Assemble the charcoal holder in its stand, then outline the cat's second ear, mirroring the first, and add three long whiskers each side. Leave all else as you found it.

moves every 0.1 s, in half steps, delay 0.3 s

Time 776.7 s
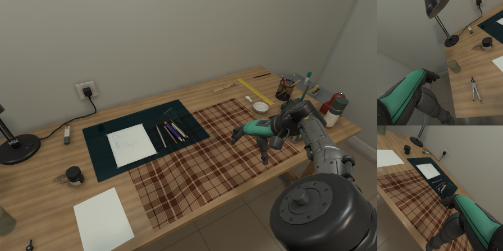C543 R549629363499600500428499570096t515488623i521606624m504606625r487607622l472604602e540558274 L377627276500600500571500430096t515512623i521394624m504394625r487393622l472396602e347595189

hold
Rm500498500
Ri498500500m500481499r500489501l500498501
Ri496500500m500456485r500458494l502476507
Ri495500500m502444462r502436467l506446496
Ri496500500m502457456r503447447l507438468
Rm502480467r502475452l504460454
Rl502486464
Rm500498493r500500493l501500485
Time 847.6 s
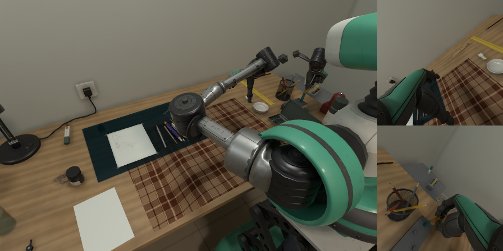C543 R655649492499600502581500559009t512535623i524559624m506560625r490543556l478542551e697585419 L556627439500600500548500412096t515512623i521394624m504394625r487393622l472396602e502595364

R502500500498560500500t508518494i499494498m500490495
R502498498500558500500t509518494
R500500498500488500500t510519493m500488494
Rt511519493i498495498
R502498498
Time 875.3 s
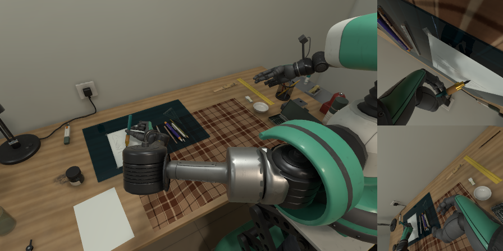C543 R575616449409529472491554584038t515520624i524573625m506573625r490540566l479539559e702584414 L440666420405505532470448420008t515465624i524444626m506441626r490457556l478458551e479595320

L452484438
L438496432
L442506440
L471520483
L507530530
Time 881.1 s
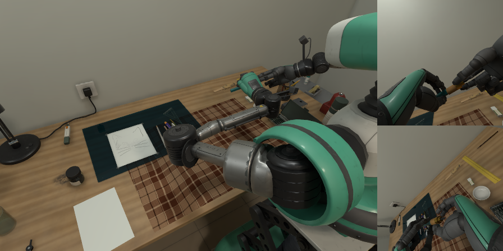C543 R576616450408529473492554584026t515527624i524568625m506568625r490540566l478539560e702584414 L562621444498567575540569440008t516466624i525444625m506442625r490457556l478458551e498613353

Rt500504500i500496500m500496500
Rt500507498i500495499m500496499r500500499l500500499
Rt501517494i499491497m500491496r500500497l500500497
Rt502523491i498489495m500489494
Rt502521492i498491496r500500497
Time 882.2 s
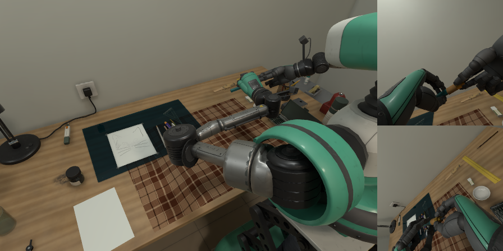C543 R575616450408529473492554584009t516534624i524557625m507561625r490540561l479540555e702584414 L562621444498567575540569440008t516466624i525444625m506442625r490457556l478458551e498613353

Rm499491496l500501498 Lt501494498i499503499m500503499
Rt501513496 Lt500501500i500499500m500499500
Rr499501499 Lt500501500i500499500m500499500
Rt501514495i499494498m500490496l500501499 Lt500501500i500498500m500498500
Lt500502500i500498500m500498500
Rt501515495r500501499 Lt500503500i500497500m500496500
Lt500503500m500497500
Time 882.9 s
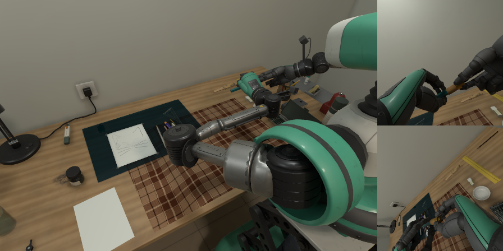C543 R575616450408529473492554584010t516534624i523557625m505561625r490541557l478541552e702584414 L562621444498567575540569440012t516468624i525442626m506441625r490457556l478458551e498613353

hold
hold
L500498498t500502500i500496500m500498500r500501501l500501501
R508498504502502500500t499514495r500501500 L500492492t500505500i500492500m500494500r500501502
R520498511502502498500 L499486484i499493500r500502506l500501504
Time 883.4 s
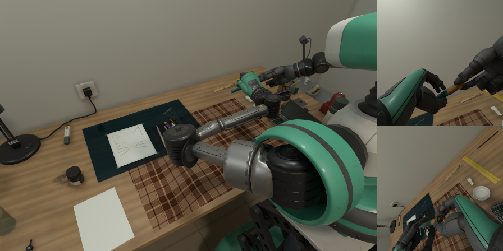C543 R576616450408529473492554584009t516534624i523558625m506560625r490542556l478542551e702584414 L562621444498567575540569440018t516471624i525439626m506437625r490457556l478458551e498613353

R541496519502500494500 L497478474r500501504l501501504
R557494528502500490500 L493474468r500503504l501501506
R577492539504500486500 L487470464r500501505
R594492547503500484500 L479472463t499500500l500500503e475482475
R604492552505500482500 L469476465l500500502e469480465
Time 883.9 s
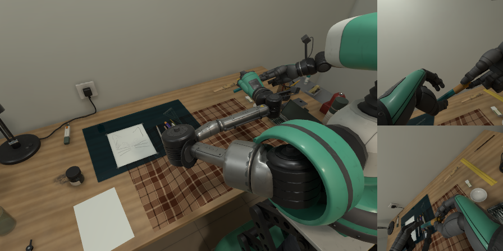C543 R580616452409531474494553585009t515534624i523557625m506560625r490543556l478542551e704585411 L562618441498567575540569440030t516476624i524431626m506431625r490459560l478460554e497612352

R606492552505500482500t500517494i499493497m500490495 L461482469r500500502e466484457
R606490554505500482500t500519493i499492497m500488495 L455486474e466486449
R606492554503502482500t501522491i499491496m500487493 L453490476e468484445
R606490554505502480500 L451490478
R606492554505500480500 L453492478
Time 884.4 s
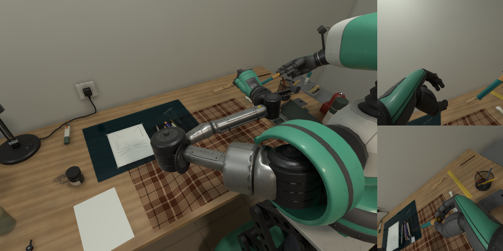C543 R604615464414545476502550587009t515534624i523557625m506560625r490543556l478542551e712588400 L555612432498566575540569440030t515476624i524431626m506431625r490460565l478461559e490608344

R606492554505500480500t501523491 L459494481
R604498554505502478500m499486494e496502502 L466496489
R596514549509502466500e496500506 L480498495
R580526541510502456500t501522491i498492497e494496512
R547520526509502468500e494496510
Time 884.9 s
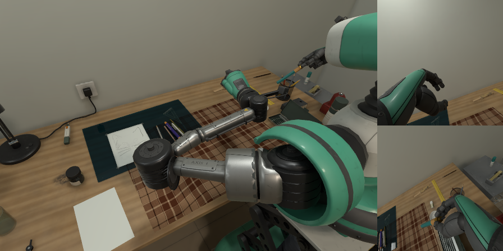C543 R632613479423560479511545589009t515535624i524557624m506560625r490543556l478542551e714589396 L544610426497567575540569440030t515476624i524431626m506431625r490460566l479461559e483605329

R516510509504502486500t500521492m500487494
Rt500517494i499494498m500489495
Rt499512496i499496499m500491496
hold
hold
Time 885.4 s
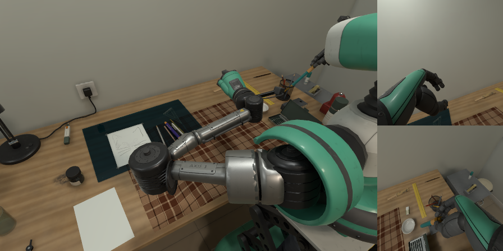C543 R650618488439578484522535591009t515535624i523557624m506560625r490543556l478542551e713588398 L541610426498567574540569440030t515476624i524431626m506431625r490460566l479461559e482604326

Rt499512496
R500502502502500498500
R502506502504500490500
R504512504505498482500
R506518506507498474500
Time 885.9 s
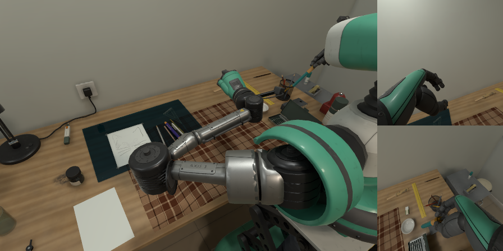C543 R650618488440578485523535591010t515534624i523557625m506560625r490543556l478542551e713588398 L541609426497567575540569440030t515476624i524431626m506431625r490460566l479461559e482604326

R510524510509498464500
R512530512512498456500
R512536512514498451500t499514495
R512546510514498449500t499516494i499494498m500489495
R510552508512498456500t499515495i500495498m500490495
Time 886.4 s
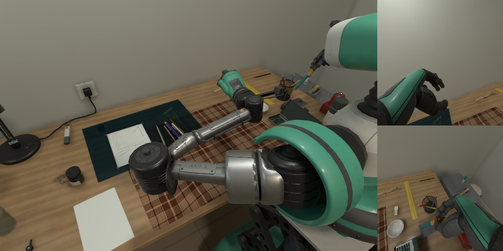C543 R652622489456589489527525593010t515534624i523557625m506560625r490543556l478542551e712587400 L541609426497567575540569440030t515476624i524431626m506431625r490460566l479461559e482604326

R504554504511498468500t500517494i499494498m500489495
R502548502507500480500t500513496i500496499m500491496
R500536498504500490500
R500522498502500494500
Ri499497499
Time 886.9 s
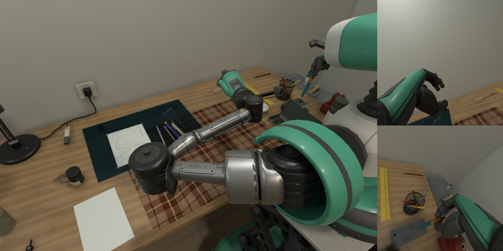C543 R656635492493600500532502595009t515534624i523557624m506560625r490543556l478542551e709587405 L541609426497567575540569440030t515476624i524431626m506431625r490460566l479461559e482604326

R500500500500500500500
Rt500512496i499498499
Rt500511496m499492496
hold
Rt500512496
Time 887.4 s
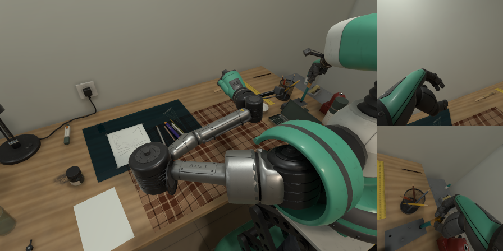C543 R656640492499600501532499595010t515534624i523557625m507561625r490543556l478542551e709587406 L541609426497567575540569440030t515476624i524431626m506431625r490460566l479461559e482604326

hold
Rt500515495i499495498m500490495
R498502500t500516495
R494506498t501517494i499494498m500489495
R494506498
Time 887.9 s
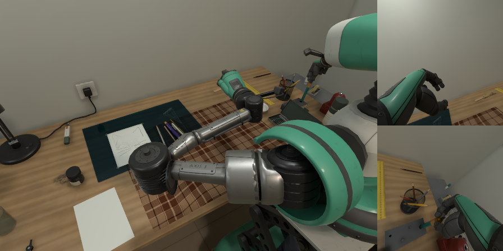C543 R656640492499600501532499595010t515534624i523557625m506561625r490543556l478542551e709587406 L541609426497567575540569440030t515476624i524431626m506431625r490460566l479461559e482604326

R496504498
R500504500
R500504500
R500504500
R500506498
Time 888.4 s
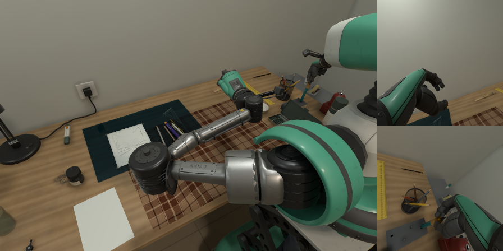C543 R655642492499600501532499595009t515534624i523556625m507560624r490543556l478542551e708587406 L541609426497567575540569440030t515476624i524431626m506431625r490460566l479461559e482604326

R500508498
R500510500
R500510500
R500510498
R498510498
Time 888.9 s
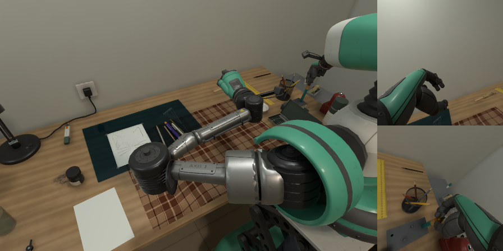C543 R655643492499600501532499595009t515534624i523556625m507560625r490543556l478542551e708587407 L541609426497567575540569440030t515476624i524431626m506431625r490460566l479461559e482604326

R498510498
R500510500502500498500
R500512500
R498512500
R500510498
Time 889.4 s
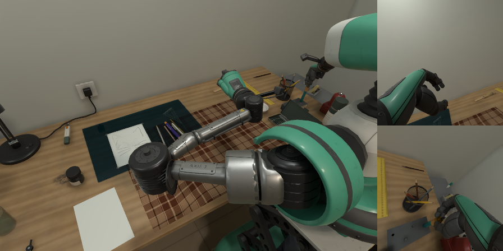C543 R655646492499600501532499595009t515534624i523556625m507560624r490543556l478542551e708587407 L541609426497567575540569440030t515476624i524431626m506431625r490460566l479461559e482604326

R500506498
hold
hold
hold
hold
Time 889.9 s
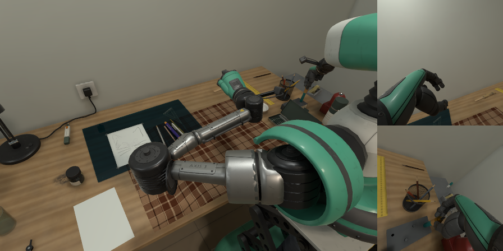C543 R655649492500600502532498595009t515534624i523556625m507560624r490543556l478542551e708588407 L541609426497567575540569440030t515476624i524431626m506431625r490460566l479461559e482604326

Rt501513496i499496498m499491496
Rt500505499i500498500m500496499
Rt500499500i500501500m500501500
Rt500499500i500501500
Rt500499500i500502500m500502500
Rt500499500i500502500
Ri500502500m500502500
R500492500t500493500i500509500m500507500r500498502l500499502
R500480500r500497504l501498503
R500464502i500508500m500505500r500498507l501498506
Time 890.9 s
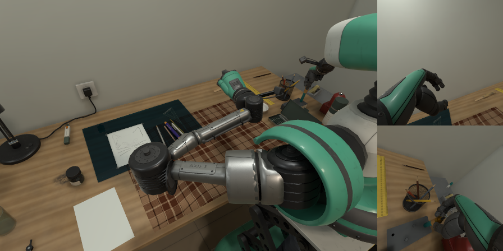C543 R655649492500600502532498595014t515532624i524559625m507563625r490543556l478542551e708588407 L541609426497567575540569440030t515476624i524431626m506431625r490460566l479461559e482604326

R500452500l500499503
R498442494r500500503
R496434488r500500502l500500502
R489438472i500501501r500500502
R484446457r500500502
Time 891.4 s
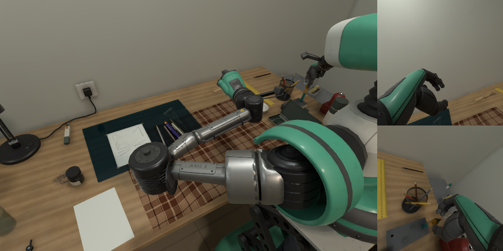C543 R655643492500600502532498595029t515525624i524568625m507569625r490541562l479540556e708587407 L541609426497567575540569440030t515476624i524431626m506431625r490460566l479461559e482604326

R484458449r500500502l500500502
R486464452
R489474462
R491482474
R496490486l501499501
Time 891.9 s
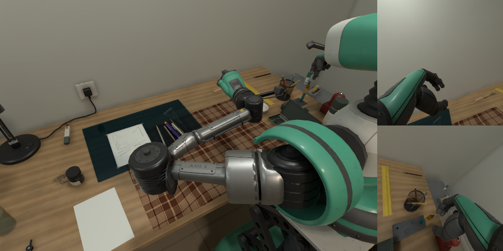C543 R652628484500600503532498595030t515525624i524570626m507570625r490541565l478540558e710586403 L541609426497567575540569440030t515476624i524431626m506431625r490460566l479461559e482604326

hold
hold
hold
hold
hold
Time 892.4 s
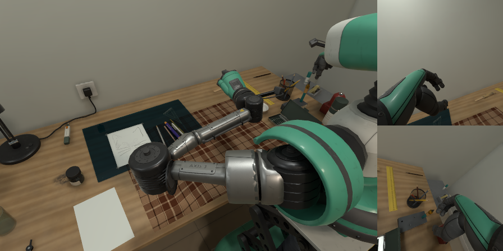C543 R650624478500600502532498595030t515525624i524570626m507570625r490540566l479539560e711586402 L541609426497567575540569440030t515476624i524431626m506431625r490460566l479461559e482604326

hold
hold
hold
hold
hold
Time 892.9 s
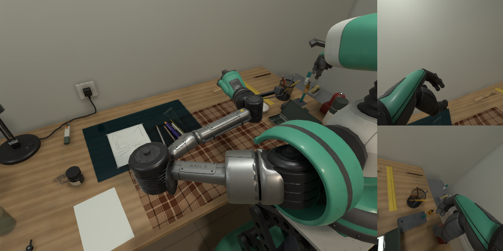C543 R650624478500600502532498595030t515525624i524570626m507570625r490540566l479539560e711586402 L541609426497567575540569440030t515476624i524431626m506431625r490460566l479461559e482604326

hold
hold
hold
hold
hold
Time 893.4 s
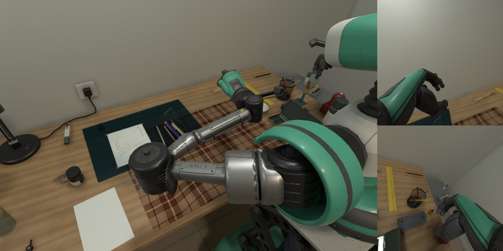C543 R650624478500600502532498595030t515525624i524570626m507570625r490540566l479539560e711586402 L541609426497567575540569440030t515476624i524431626m506431625r490460566l479461559e482604326

done
